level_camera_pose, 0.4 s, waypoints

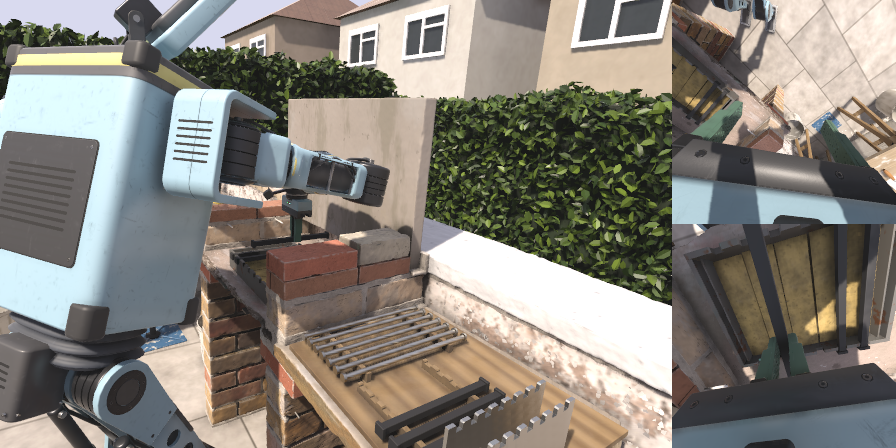R -105 363 1174, 0 100 -1, -52 0 86, 14. L -563 105 1220, 0 100 0, -91 0 41, 110. Base. Camera 506, 1 26 97, 100 -5 0
R474591543500600499448500586014 L359526555500600500409500541110 B500500500

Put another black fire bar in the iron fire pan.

R463603555500600500448500585000
